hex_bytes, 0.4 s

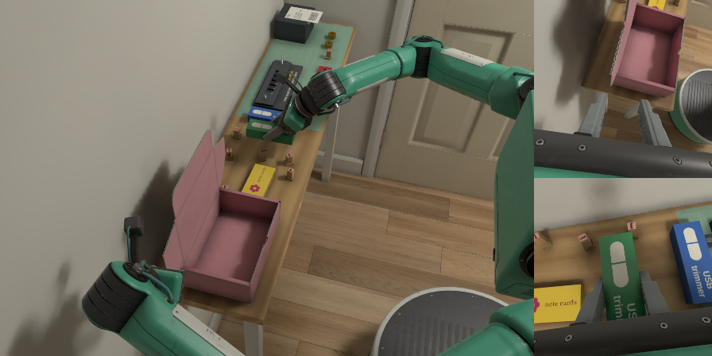R 13 904 999, -62 77 17, 26 0 97, 41. L -175 770 478, 11 76 64, 99 0 -17, 40. Base. Camera 975, 0 74 68, 100 0 0

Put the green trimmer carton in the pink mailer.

88752670AA587ED53EA6E800800800800800800A2E800800800
